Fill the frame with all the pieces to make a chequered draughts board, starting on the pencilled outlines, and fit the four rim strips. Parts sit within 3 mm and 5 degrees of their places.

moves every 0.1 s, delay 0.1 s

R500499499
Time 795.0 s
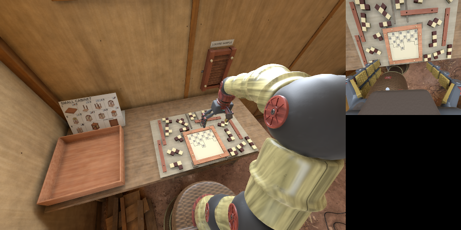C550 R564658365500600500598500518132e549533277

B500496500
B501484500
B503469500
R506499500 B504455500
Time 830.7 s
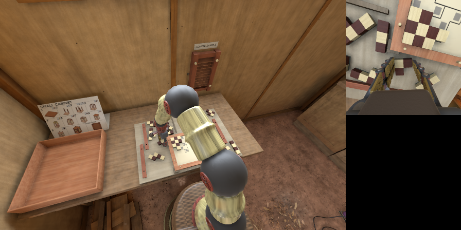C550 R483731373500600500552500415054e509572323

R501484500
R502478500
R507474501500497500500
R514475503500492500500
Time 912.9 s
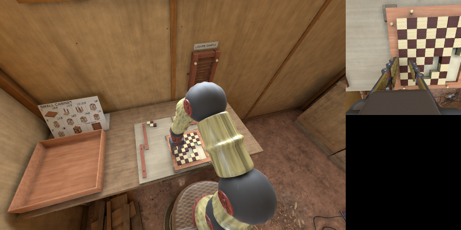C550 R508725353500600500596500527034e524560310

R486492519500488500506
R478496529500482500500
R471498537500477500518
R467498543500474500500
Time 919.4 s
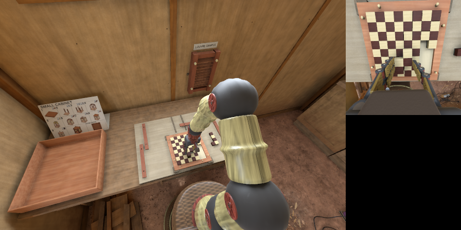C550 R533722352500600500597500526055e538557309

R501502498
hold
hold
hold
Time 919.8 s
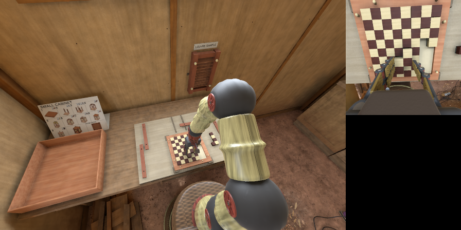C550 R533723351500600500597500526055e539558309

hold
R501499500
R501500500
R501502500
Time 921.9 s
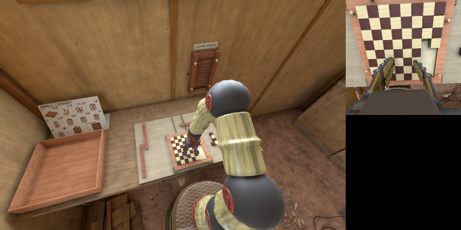C550 R533727351500600501597500526062e538560312

R501492499
R504488500
R508486504
R517489509500499500500
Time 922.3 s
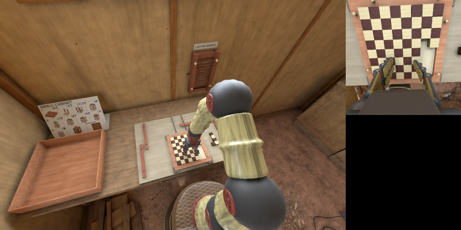C550 R534724351500600501597500526062e539558310

R526493515500499500494
R537496522500499500500
R545498526500498500482
R550499529500498500500
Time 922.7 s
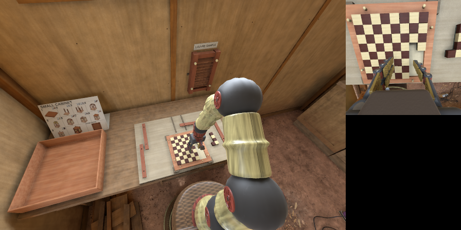C550 R546722359500600501596500527062e547559313

R552499529500498500477
R552499529
R551498529500498499500
R549499528
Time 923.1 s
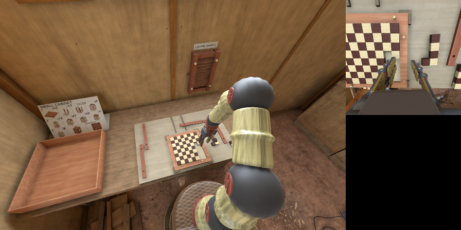C550 R566722371499600500595501530039e559563319

R544501526501498498500
R535503520
R525505514
R514505507
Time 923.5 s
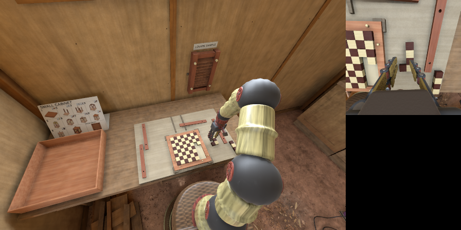C550 R583723380499600500595501532039e566568323

R505504503
R500502500
R499500500
R499499499500500500500
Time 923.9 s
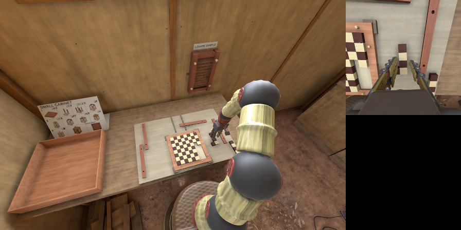C550 R586726382500600500595500532039e567570324

hold
hold
hold
hold
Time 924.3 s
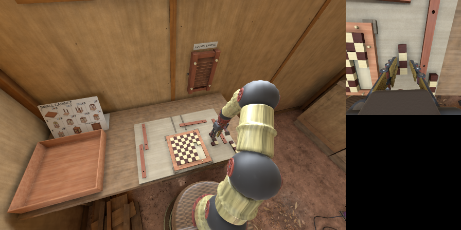C550 R586726382500600500595500532039e568570325

R498498498
hold
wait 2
R499500499
R499503499
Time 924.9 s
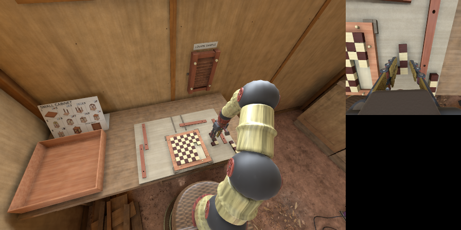C550 R585726382500600500595500532039e567570325

R499506499
R499508499
R499508499
R499507499
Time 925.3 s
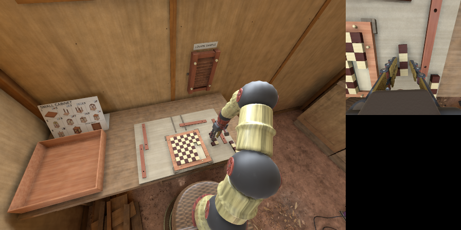C550 R585729382500600500595500532039e568572326

R499504499
R499502499500499500479
R499500499
hold
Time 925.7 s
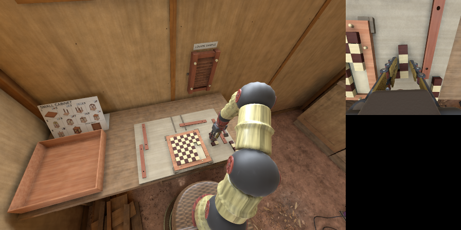C550 R585731382500600500595500533039e568574327

hold
hold
hold
hold
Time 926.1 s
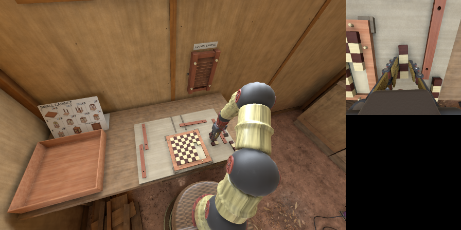C550 R585731382500600500594500533027e568574327

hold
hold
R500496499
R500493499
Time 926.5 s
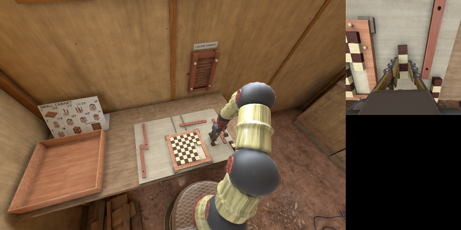C550 R585731382500600500594500533027e568574327

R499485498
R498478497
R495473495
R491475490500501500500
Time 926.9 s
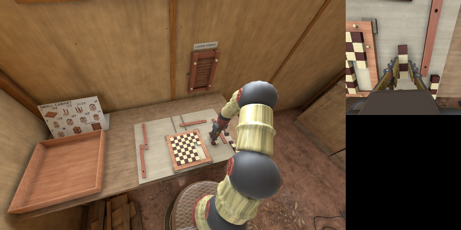C550 R585725381500600500594500533027e567568323

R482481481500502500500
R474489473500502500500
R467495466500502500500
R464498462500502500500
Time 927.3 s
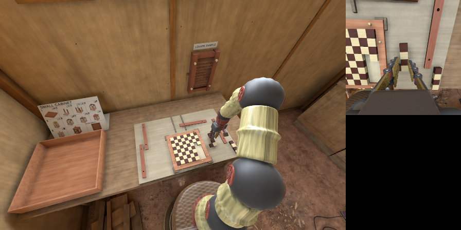C550 R577719374500600501595499530025e561561316

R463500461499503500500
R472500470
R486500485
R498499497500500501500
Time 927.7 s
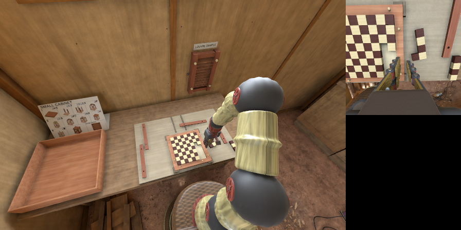C550 R564719361501600501596499528018e555558311

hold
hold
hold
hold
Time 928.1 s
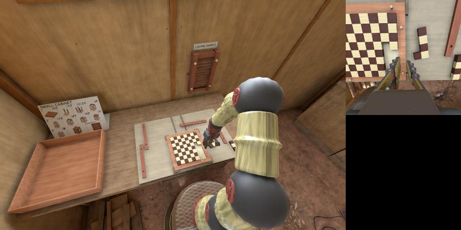C550 R564719360500600500596500528018e555558311

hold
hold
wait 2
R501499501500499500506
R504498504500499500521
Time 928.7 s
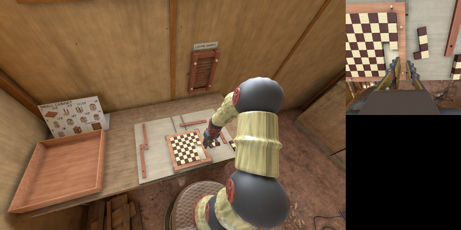C550 R564719361500600500596500528018e555558311

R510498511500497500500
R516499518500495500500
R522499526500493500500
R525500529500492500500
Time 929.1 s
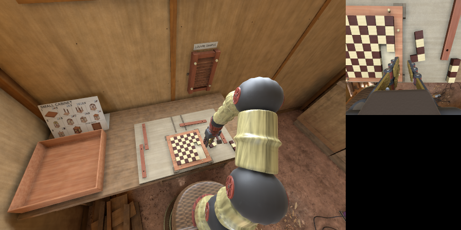C550 R569719366500600500595500533033e559560315

R524503527501492500500
R520505522501494499500
R513506514501496499500
R506506507
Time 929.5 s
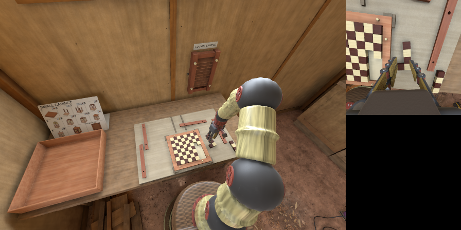C550 R578721377500600500591500542039e563565320

R501504501500499500500
R499501500
hold
hold
